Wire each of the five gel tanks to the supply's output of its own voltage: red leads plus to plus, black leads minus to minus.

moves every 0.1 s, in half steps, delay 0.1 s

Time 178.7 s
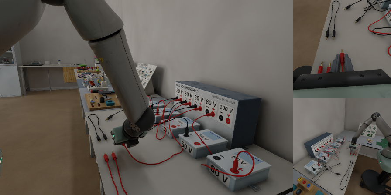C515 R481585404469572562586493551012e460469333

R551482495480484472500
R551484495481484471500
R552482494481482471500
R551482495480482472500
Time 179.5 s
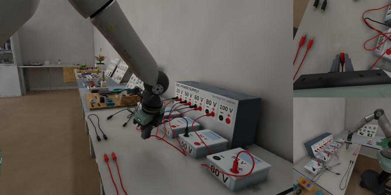C515 R504577401493595531562480576012e449461350

R551484495480484472500
R551484495480484472500
R551484495481482471500
R551484495481484471500
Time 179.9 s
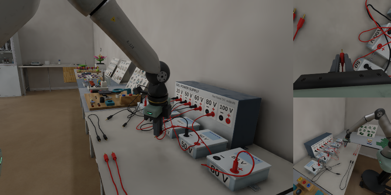C515 R515573400511598517547480586012e445461357

R551484495480484472500
R551486495478484471500
R552488494479484470500
R553490497481482471500
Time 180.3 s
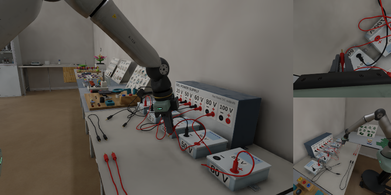C515 R527570399531595504532485594012e442462365

R554494495480482472500
R554496495480484472500
R554498495481484471500
R549502494482484473500
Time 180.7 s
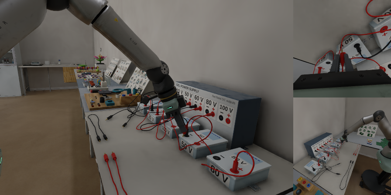C515 R539569398550586496517495598012e441466373

R544506495484486477500
R535512497489492483500
R526518498493496488500
R516518498
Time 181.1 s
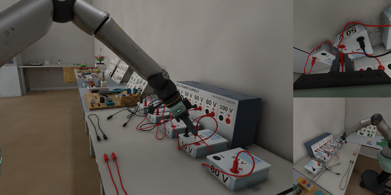C515 R547571397561579493509502600012e440472381

R507512500
R504506498
hold
hold
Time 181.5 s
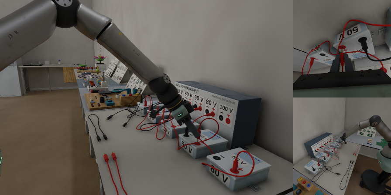C515 R548573397562578493509502600012e441474382

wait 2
R497492501
R499482502500498500500
R502468501
R508458503
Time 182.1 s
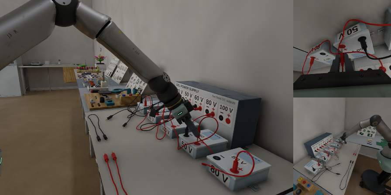C515 R548570397562578493508503600012e440471380

R516466508
R525484509
R525512509
R517530507501500498500
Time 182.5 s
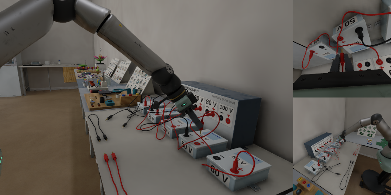C515 R552565399562578493508502600012e443472379

R504536501
R491532496
R478520493
R474508492
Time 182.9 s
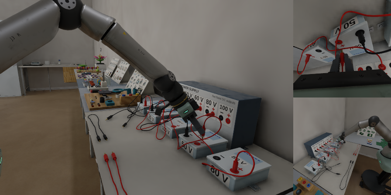C515 R552572399562578493508502600012e443475382

R479500491
R489500495
R494500498
hold
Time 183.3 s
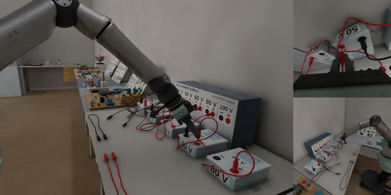C515 R548573397562578493508502600012e441473382

R500500500
hold
hold
R506502502e509502494
R509504504499500502500
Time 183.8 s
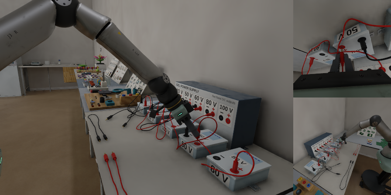C515 R548573397562578493508502600012e441473382

R506508502
R502510501
hold
R498502499
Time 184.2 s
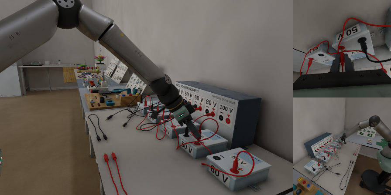C515 R549574398562578493508503600012e443475382

R491500496
R483500493
R478500493
R478500493
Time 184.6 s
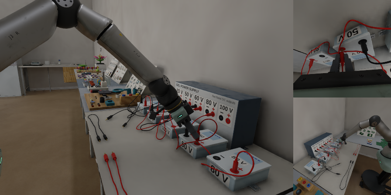C515 R547574397562578493508502600012e440473382

R478500493
R479500491
R480500494
R480500494
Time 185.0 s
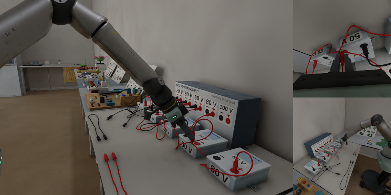C515 R542574395562578493508502600012e437471383

R478500493
R479500491
R489500495
R500500500
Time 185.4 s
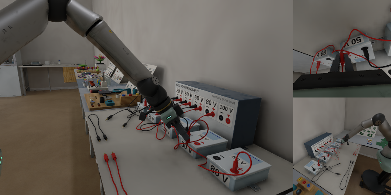C515 R537574394562578493508502600012e434469384

R525496509
R547492516
R548492518
R539494514
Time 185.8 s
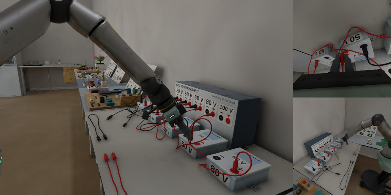C515 R544573396562578493508503600012e440472382

R522496507
hold
hold
hold
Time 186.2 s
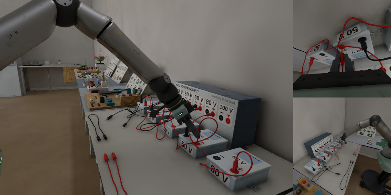C515 R548573397562578493508502600012e441473381

R500504500
R499506502
R499510502501500498500
R500512500
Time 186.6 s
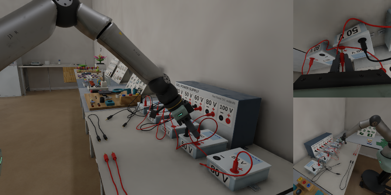C515 R548573398562578493508502600012e441474382

R500512500
R500510500
hold
R500504500
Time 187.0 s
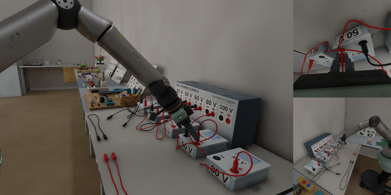C515 R548576397563578493508502600012e442475383

hold
hold
R500508500
R500514500
R500518500499500502500
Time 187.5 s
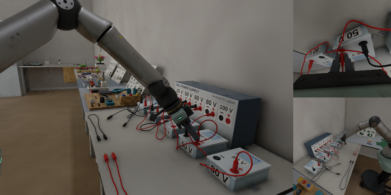C515 R548576397563578493508502600012e442476384

R498520499
R496520499
R496524499499500504500
R496524499
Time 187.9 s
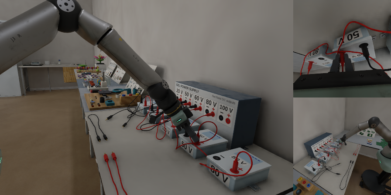C515 R548578397564577493508502600012e442477385

hold
R497510498
R498506499
R500500500501502503500
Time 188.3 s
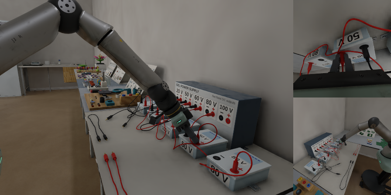C515 R548579397563578493508502600012e442477385

R500496500
R500494500500500500500
hold
hold
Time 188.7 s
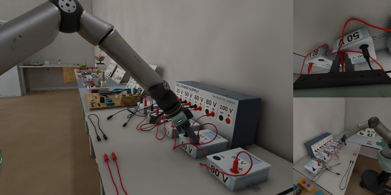C515 R548579397562578493508502600012e443477384

R500494500500500500510
R500494500500500500506
hold
hold
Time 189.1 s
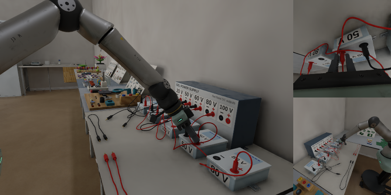C515 R548578397562578493508502600018e443476383

R497500501
R493494500
R483486501502502501500
R472478498504504505500
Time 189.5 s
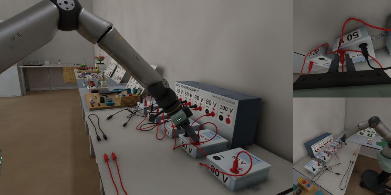C515 R546576398562578493509502600018e441475383

R463476495508508510500
R453482491512512515500
R447486486516516520500
R444490487519518525500
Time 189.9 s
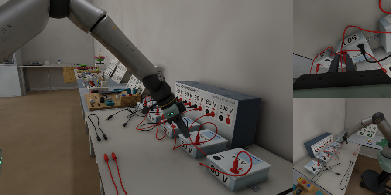C515 R536572396552585495518494598018e438466376

R445496485520520528500
R444502487520520528500
R443508489518520527500
R444512487518520527500
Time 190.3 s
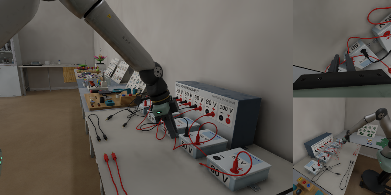C515 R523572393534594502535485593018e439459364

R446512488521520526500
R446514488521520526500
R443514489520520528500
R443514489520520528500
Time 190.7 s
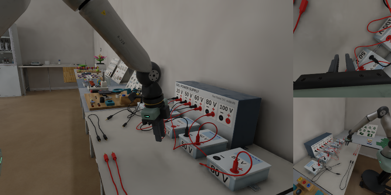C515 R511575390516598513552480583018e441456354

R444512490521520526500
R444512490521520526500e513496448
R444512490521518526500e513498448
R446514488518518527500e512500453
